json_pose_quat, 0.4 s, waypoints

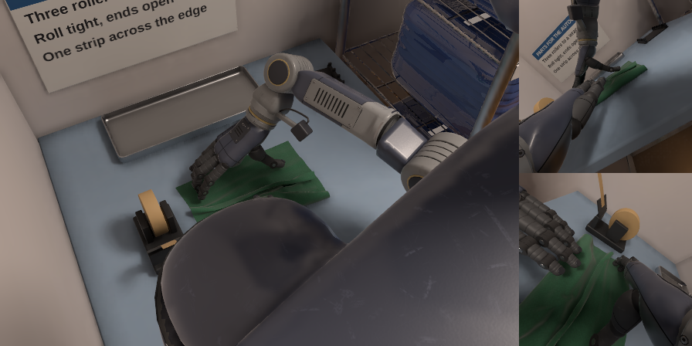R 515 50 855, -8 1 -100, 3 100 1, 96, tips 15 -37 106, 21 130 107, 2 127 110, -12 130 104, -31 125 83. L 350 44 837, 44 0 -90, -90 0 -44, 29, tips 55 -104 74, 26 -143 97, 5 -153 102, -18 -145 97, -40 -123 85. Base. Camera -54 265 1643, 57 -25 -78, -44 -90 -3
{"right": {"position": [0.515, 0.050, 0.855], "rotation": [0.038, -0.014, -0.999, -0.003], "gripper": 0.096, "thumb": [0.015, -0.037, 0.106], "index": [0.021, 0.130, 0.107], "middle": [0.002, 0.127, 0.110], "ring": [-0.012, 0.130, 0.104], "little": [-0.031, 0.125, 0.083]}, "left": {"position": [0.350, 0.044, 0.837], "rotation": [0.158, -0.688, 0.690, -0.161], "gripper": 0.029, "thumb": [0.055, -0.104, 0.074], "index": [0.026, -0.143, 0.097], "middle": [0.005, -0.153, 0.102], "ring": [-0.018, -0.145, 0.097], "little": [-0.040, -0.123, 0.085]}, "base": [0.000, 0.000, 0.000]}

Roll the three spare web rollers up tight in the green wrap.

{"right": {"position": [0.516, 0.043, 0.856], "rotation": [-0.082, -0.014, -0.997, -0.003], "thumb": [0.015, -0.036, 0.106], "middle": [0.004, 0.130, 0.109]}, "left": {"position": [0.349, 0.044, 0.837], "middle": [0.004, -0.154, 0.102], "ring": [-0.018, -0.145, 0.098], "little": [-0.040, -0.122, 0.086]}}
